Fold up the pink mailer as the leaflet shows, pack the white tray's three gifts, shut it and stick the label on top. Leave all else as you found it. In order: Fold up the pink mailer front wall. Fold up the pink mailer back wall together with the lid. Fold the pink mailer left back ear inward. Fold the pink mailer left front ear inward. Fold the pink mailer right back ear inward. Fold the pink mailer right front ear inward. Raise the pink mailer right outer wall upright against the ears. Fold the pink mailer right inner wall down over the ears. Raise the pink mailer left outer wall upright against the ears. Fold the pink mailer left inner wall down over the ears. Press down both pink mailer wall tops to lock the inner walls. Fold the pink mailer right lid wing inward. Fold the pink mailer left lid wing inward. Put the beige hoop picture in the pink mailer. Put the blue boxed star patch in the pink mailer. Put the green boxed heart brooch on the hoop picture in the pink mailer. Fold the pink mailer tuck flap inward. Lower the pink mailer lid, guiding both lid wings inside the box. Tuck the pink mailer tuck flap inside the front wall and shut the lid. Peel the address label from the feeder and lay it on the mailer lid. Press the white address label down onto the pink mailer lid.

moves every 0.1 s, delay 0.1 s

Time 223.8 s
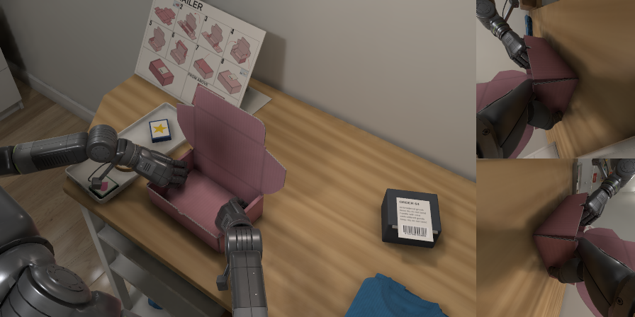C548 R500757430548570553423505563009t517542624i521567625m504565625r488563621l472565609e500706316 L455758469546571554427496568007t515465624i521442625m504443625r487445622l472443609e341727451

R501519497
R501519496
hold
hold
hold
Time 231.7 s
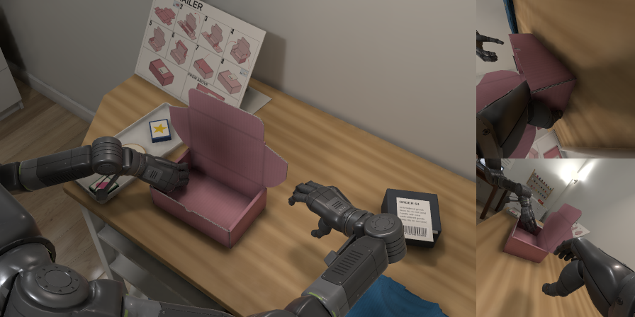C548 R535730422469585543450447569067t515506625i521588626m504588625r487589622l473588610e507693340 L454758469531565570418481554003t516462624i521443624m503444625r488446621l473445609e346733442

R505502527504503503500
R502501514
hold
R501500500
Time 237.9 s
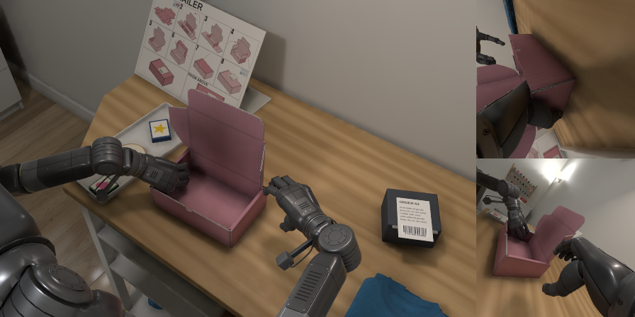C548 R517731423473582551462443573067t515505625i521588626m504588625r487589622l473588609e500707319 L454758469530565570418480554003t516462624i521443624m503445625r488446621l473445609e347733441

R490498489493505497500e503488475 Lt499500500i500501500m500501500r500501500
R485497482489507495500 Lt500501500i500499500m500499500r500499500l500499500
R481495480487509495500 Lt500501500i500498500m500498500r500498500l500498500
R476495484485509495500 Lt501501500i500498500m500497500r500497500l500497500
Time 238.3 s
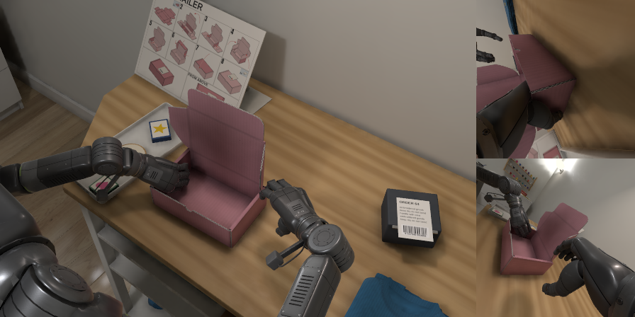C548 R512730416483589541466455583067t515505625i521588626m504588625r487589622l473588609e501700307 L454758469530565570418480554008t515465624i521441624m503443625r488446621l473444609e347733441

R471496492485508495500 L499508501t501501500i500497500m500497500r500496500l500496500
R465497507484506495500 Lt500509500i500491500m500491500r500488500l501491500
R459498521484505496500 Lt500516500i500483501m500486500r500489500l500487500
R456499531484504496500 Lt500523499i500475500m501484500r500486500l499482500
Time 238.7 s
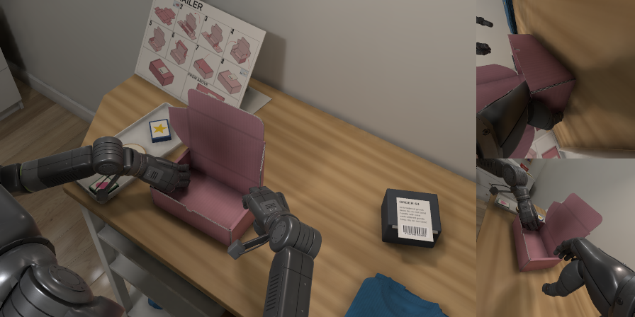C548 R498729416493597522472477593067t515505625i521588626m504588625r487589622l473588609e505694307 L454758469529566570418480553024t515474624i520435624m503434625r488435621l473434609e347733441

R457501535485504496500 Lt500526498i501468499m501483500r500484501l499482500
R462504538488503496500 Lt500526497i501463498m500484500r500480500l500483500
R468509541491502497500 Lt500516498i502467497m500489500l501490500
R475517542493501498500 Lt499500501i503470496
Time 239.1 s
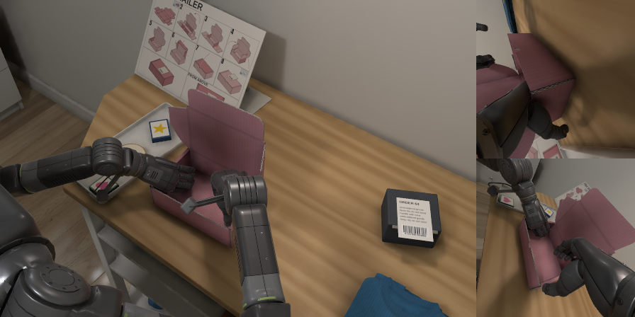C548 R482731429499600505475495597067t515505625i521588626m504588625r487589622l473588609e505699330 L454758469529564571417480552077t516504622i517410624m504414625r488414622l472412609e347733440

R482525541495501499500 Lt499492502i504477496l500498500
R493535534 Lt500491502i505483497l500498499
R501541525 Lt500497501i507498501
R504536513500500500500 Lt501493501i506509503m501502500
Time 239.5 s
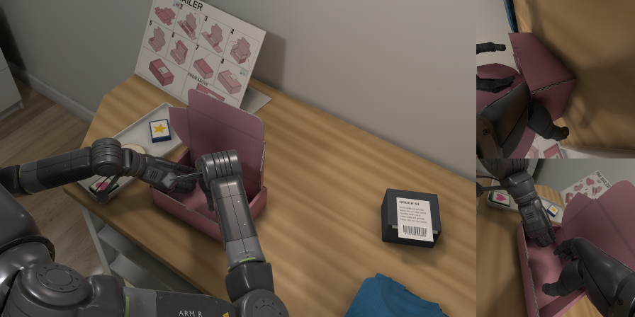C548 R478742442500600500476500597067t515505625i521588626m504588625r487589622l473589609e500705344 L454758469530564571417481552076t515496624i516398623m503412625r488412621l473412609e347734440

R504525505 Lt501480499i505519503m501505499l499497499
R502520500 Lt502470496i504524502m501508499r500504500l499500499
R500522500 L497509501t501479498i504521502
R500520500 L497506501499501500500t500491498i504518500m500508500r500506500l499503499
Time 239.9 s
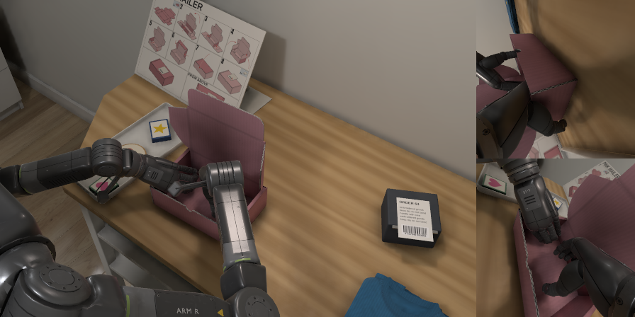C548 R479754444500600500475500597067t515505625i521588626m504588625r487589622l473589609e497708345 L455758469531564570417482553039t516470622i517414625m504420624r488415621l473416610e346733440

R500515500 L497501501496503496500t500501500m500507500r500509500l499506499
R500510500 L496496502494504494500t499503501i503508500m500507501r500512500l499510499
R499507500 L497491502493504493500t499504501m500505500r500511500l500509499
R499506500 L499485501492503497500t499518502i501495500m500493500r500496500l500495500
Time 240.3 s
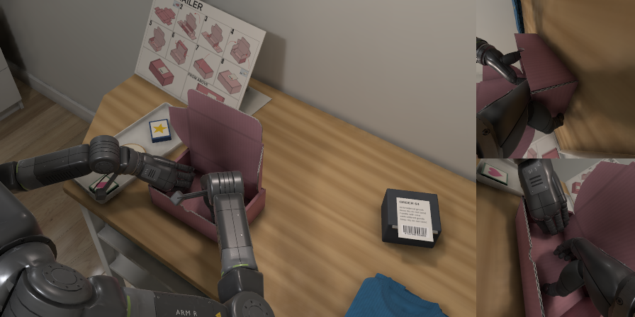C548 R479759444500600500475500597067t515505625i521588626m504588625r487589622l473589609e496710344 L454757469537567564419491557031t516472623i520425625m504427625r488425622l472424610e342731443

R499508499 L501482501491501502500t500521501i501489500m500486500r500487500l500486500
R500510499m501502500 L502477502489500507500t500519501i500488500m500485501r500486500l500485499
R500511498t500501500i500501499 L501473502486500510500t500509500i500492500r500491500
R500512498 L500469504484500511500
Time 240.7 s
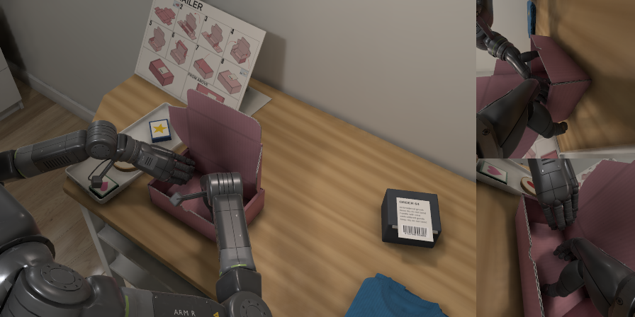C548 R479759445500600501475499597068t515504624i521587626m504587625r487589622l473589609e496710345 L454750469535577553420496559064t515493624i521414625m504414625r488414622l472411609e347727451

L499469505484500511500
Rt499503500m500502501 L496468507484500510500
Ri499502500m500503501 L492470508483500508500
Rt499504500 L484478513482498504500
